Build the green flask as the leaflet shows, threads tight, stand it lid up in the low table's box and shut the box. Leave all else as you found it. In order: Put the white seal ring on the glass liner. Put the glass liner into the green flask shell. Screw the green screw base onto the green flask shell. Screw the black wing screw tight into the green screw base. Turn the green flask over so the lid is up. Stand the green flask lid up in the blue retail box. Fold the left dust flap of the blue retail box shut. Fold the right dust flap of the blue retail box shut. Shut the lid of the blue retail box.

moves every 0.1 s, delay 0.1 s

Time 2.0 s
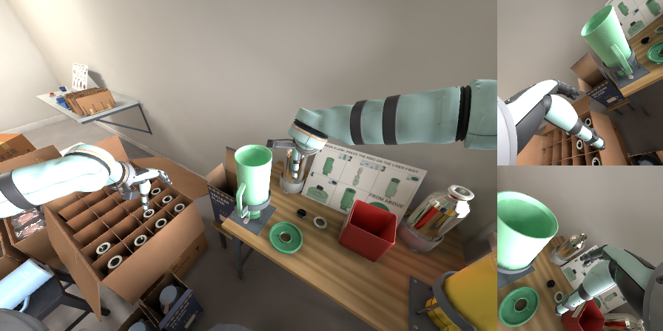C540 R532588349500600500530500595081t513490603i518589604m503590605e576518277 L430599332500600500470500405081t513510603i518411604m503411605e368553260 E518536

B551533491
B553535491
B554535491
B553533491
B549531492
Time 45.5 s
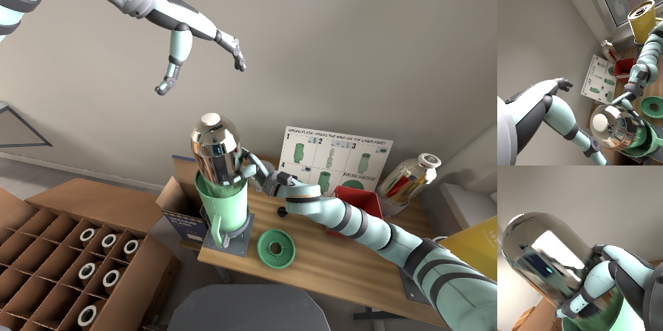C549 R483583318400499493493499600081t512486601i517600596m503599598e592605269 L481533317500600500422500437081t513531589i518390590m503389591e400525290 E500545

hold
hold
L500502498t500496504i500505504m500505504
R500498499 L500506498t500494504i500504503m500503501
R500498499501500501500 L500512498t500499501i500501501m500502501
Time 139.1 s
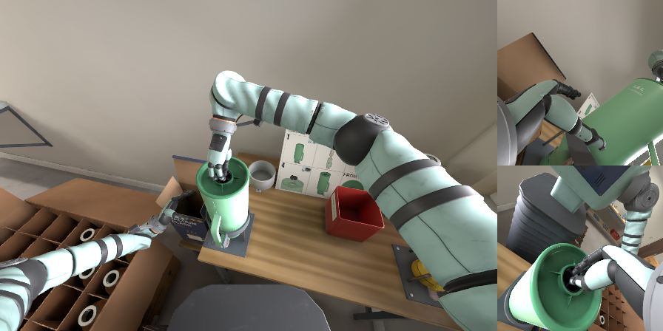C549 R481593318500600500464500407000t513533604i518546605m502543605e549552305 L447637321595469496497505400081t513511603i517415605m503410605e388599256 E500545

R502500499500527500500
R502500499500536500500
R501500499500539500500
R501500499500537501500i498480488m503482490
R500500499500532501500e527495497
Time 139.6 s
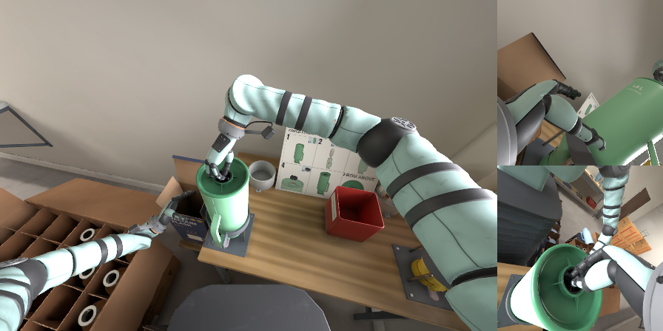C549 R481593318501600500418501443000t508532604i518541604m502547606e566554305 L447637321595469495497505400081t513511603i517415605m503410605e388599256 E500545

R501501499500529500500t513538477i498484491m503479488
R501501500500527500500
R501501500500525500500t516539477i499490494m502477487
R502501501500525500500i499494496m502476486
R502501501500525500500t519539476
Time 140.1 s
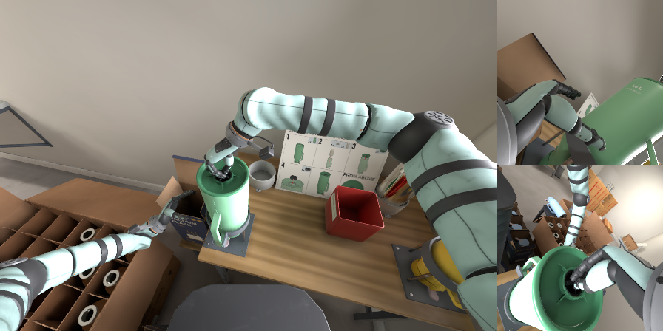C549 R480593318500600500401500490000t503532603i517533600m504549608e574549304 L447637321595469495497505400081t513511603i517415605m503410605e388599256 E500545

R502502501500525499500i500497498m500478487
R502503501500526499500t516534479i499492495m500478488
R503503502500525499500t515527483
R503503502500523500500
R503503502500517500500
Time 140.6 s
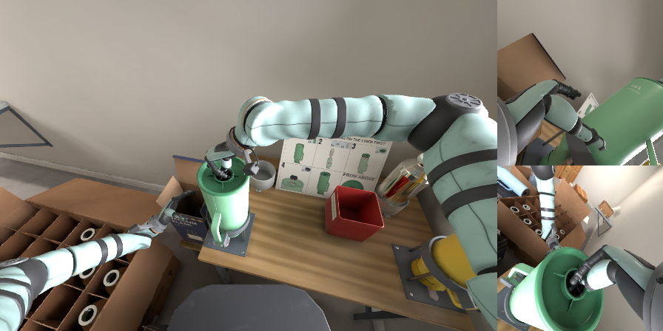C549 R480592318500600500405500530000t500544599i516526595m505550608e576542304 L447637321595469495497505400081t513511603i517415605m503410605e389599257 E500545

R504502502501512499500
hold
hold
Rt516516489i500501501
Rt515515490
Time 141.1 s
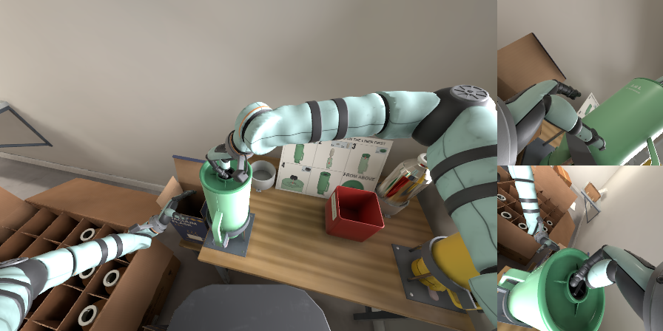C549 R480593318500600501412500547000t501552595i516524594m505546607e575539304 L447637321595469495497505400081t513511603i517415605m503410605e388599256 E500545

R501499499500500500500
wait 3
R501499499
hold
Rm500483490
Rt515514490
Rm500484490
Rt515513490
Rm500485490
Rt515512491m500486491
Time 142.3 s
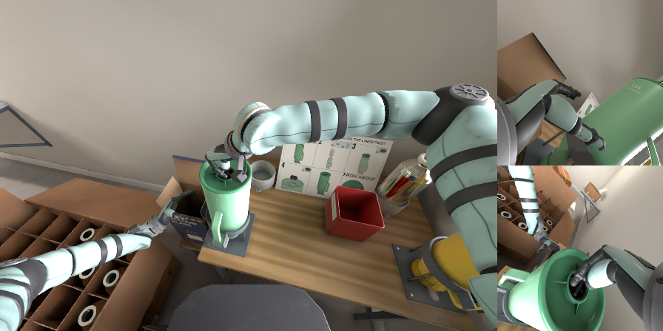C549 R480593318500600501412500547000t501552594i516525595m504546605e575539303 L447637321595469496497505400081t513511603i517415605m503410605e388599256 E500545

Rt515511491
R501498499t513509493i500501501m501490493
Rt510498501i501510505m501497496
Rt510479509i502522509m500508499
Rt505470511i502525509m498512501
hold
Rt506475509i500511503
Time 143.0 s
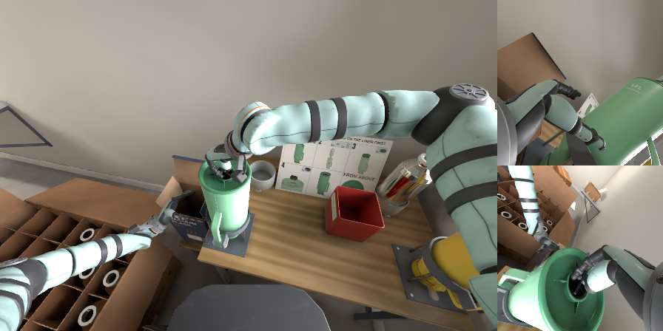C549 R480592318500600501412500547000t506541598i518545604m506552604e574539303 L447637321595469495497505400081t513511603i517415605m503410605e388599256 E500545

Rt507480506i500508502m499503501
Rt506485505i500506502m498505501
R503504500t503495502i500501500m499502500
R504503500t502500500i500496499m499499499
R504501499499500499500t501502500m500497499
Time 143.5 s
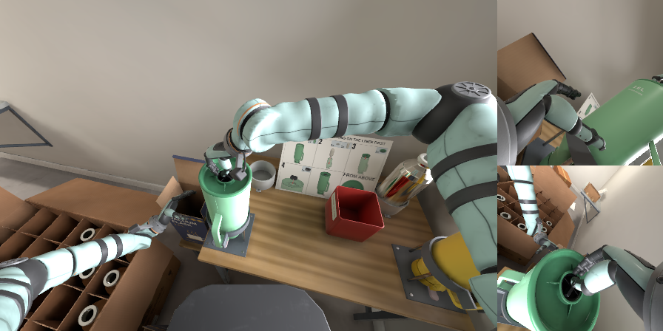C549 R480591318500600501412500547010t512533602i517551605m504559605e575538304 L447637321595469496497505400081t513511603i517415605m503410605e389599256 E500545

R503496499499497500500t501502499i500496498m500496499
R502492499500490500500t500500501i500498499
R502491499500479500500t500498501i500501500m500499500
R502493499499469500500t500499501i500501501
R502497499499461500500t499491502i500506502m500499501
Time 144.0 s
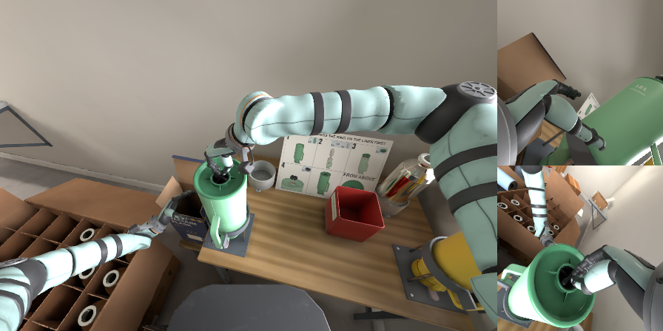C549 R481589318501600500405501531004t513534602i517546603m504555604e576539303 L447637321595469496497505400081t513511603i517415605m503410605e388599256 E500545

R502499499499457500500t499495502i500504502m500501501
R501500499499458501500t499494502i500504501m500497501
R500499499500465501500t500497501
R500499498500475501500
R501499498500485500500
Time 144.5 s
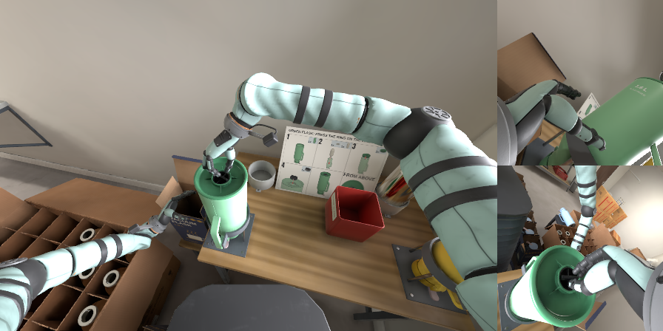C549 R481589318500600499408500460013t512527604i517551605m504554605e569549305 L447637321595469496497505400081t513511603i517415605m503410605e388599256 E500545

hold
R502498499
R502498499500500500500
R501499499
hold
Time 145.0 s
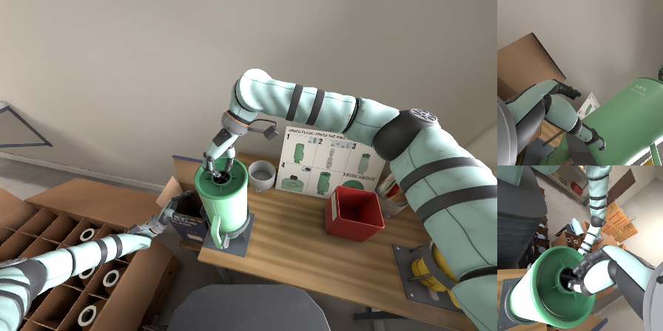C549 R481589318500600499415500448013t513527604i517552605m504552605e566550305 L447637321595469496497505400081t513511603i517415605m503410605e388599256 E500545

hold
R501499498501496500500
R501499498501490500500
R500499498500483500500
R499500498500478500500
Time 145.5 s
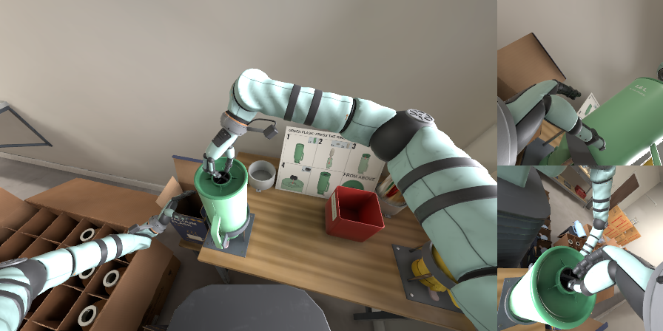C549 R481589318501600500421500439013t513527604i517552605m504552605e562551305 L447637321595469495497505400081t513511603i517415605m503410605e388599256 E500545

R498501497501477500500
R499501497501479500500
R500504497500485500500
R501507498500492500500
R502507499
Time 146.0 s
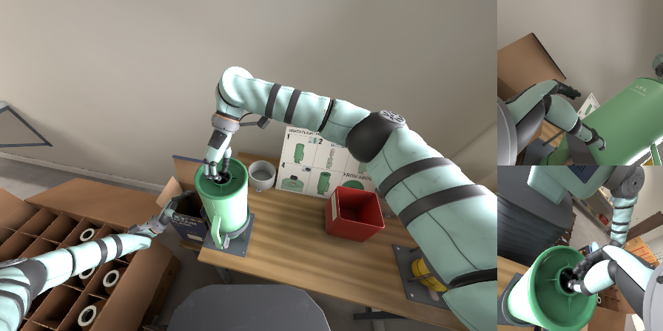C549 R480591317500600500447500415013t513527604i517552605m504552605e554552305 L447637321595469496497505400081t513511603i517415605m503410605e388599256 E500545

R502505499
hold
hold
Rt500504500i500496500m499495500
hold
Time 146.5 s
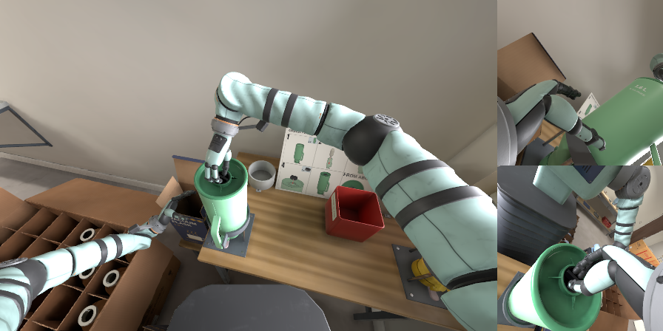C549 R480593317500600500448500414012t512527604i517551605m504552606e554553306 L447637321595469495497505400081t513511603i517415605m503410605e388599256 E500545

Rt500504500i500495500m500494500
Rt501505500i500495500m500494500
Ri501500500m500499500
Rt501507500i500501500m500500499
Rt500507500
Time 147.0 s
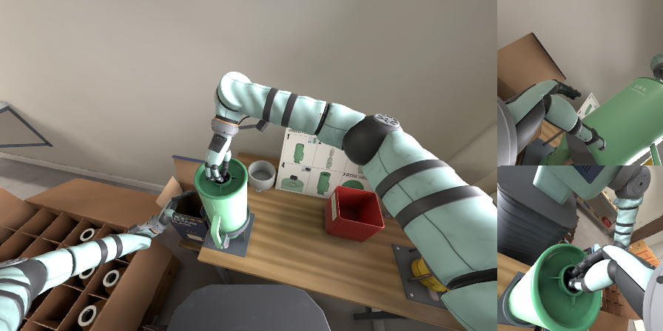C549 R480593317500600500448501414005t512530605i518548606m503547606e554553306 L447637321595469495497505400081t513511603i517415605m503410605e388599256 E500545

Rt501504499i500498499m500497499
Rt502516493i499488496m501492497
Rt504529484i499479490m501487494
Rt506537476i498475486m501485492
Rt506535477
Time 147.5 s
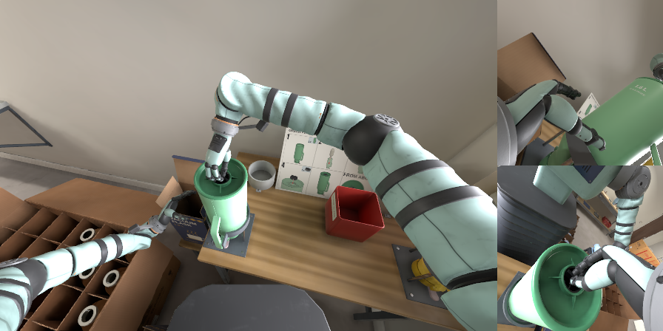C549 R480593317500600500448500414000t512534604i517546605m504546606e554553305 L447637321595469495497505400081t513511603i517415605m503410605e388599256 E500545

hold
Rm501485492
hold
hold
R501500499500507500500
R500500499500517500500
